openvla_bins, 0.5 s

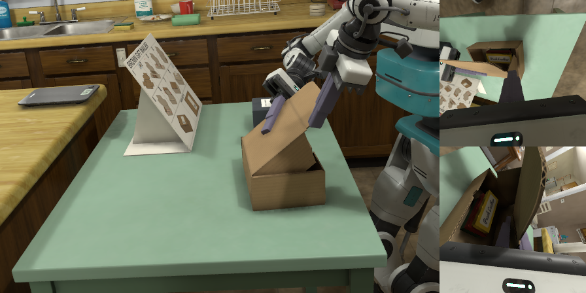R 117 -34 1204, -38 68 -63, -67 -67 -31, 11. L 189 -51 1017, -25 71 66, 7 69 -72, 0. Base. Camera 557, -8 -92 -38

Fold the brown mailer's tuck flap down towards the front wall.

128 128 129 129 128 131 12 127 87 188 93 132 126 0 128 128 128
